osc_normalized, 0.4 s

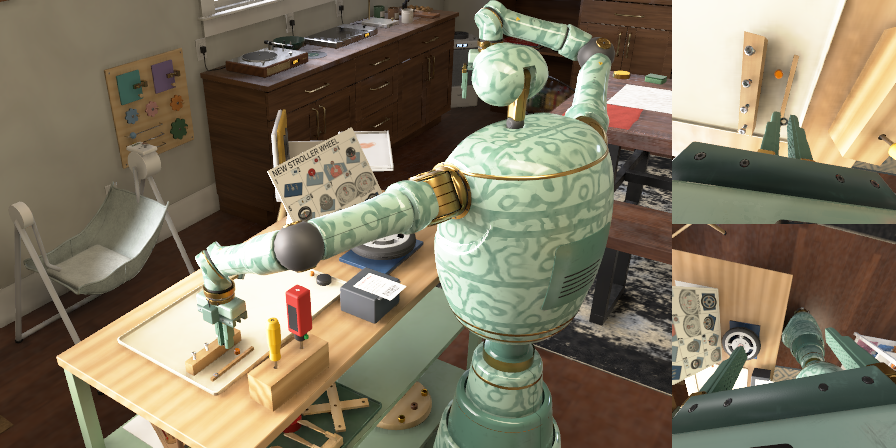R 408 -300 449, 0 0 -100, -74 -67 0, 110. L 310 616 82, 0 1 -100, -95 -31 -1, 11. Base. Camera -869 1116 1050, 72 -50 -47, -58 -81 -3

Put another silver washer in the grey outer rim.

[0.000, 0.000, 0.000, 0.000, 0.000, 0.000, -1.00, 0.158, -0.478, 0.172, -0.001, 0.006, 0.112, 0.83, 0.000, 0.000, 0.000]
